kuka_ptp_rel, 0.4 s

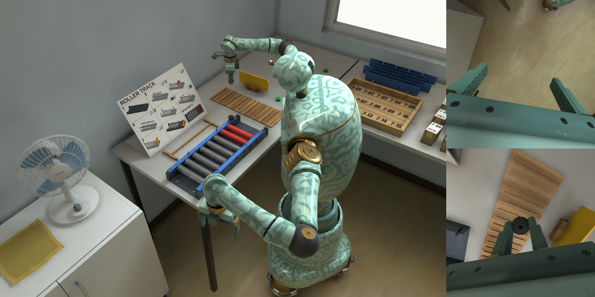R joints 88 83 -68 97 -133 120 -32, 447 -513 936, 0 -1 -100, 8 -100 1, 27. L joints 127 95 -101 123 -130 128 -121, 362 443 968, 1 -1 -100, -97 25 -1, 110. Torso joints 237. Base. Camera 196 1128 1998, 14 -71 -69, -99 -14 -5

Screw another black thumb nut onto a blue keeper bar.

R: PTP_REL {A1 5.46, A2 -13.63, A3 -4.77, A4 2.06, A5 -1.91, A6 2.45, A7 -11.17}
R: GRIP(0.0)
L: PTP_REL {A1 0.01, A2 0.06, A3 -0.01, A4 0.05, A5 -0.01, A6 0.00, A7 0.00}
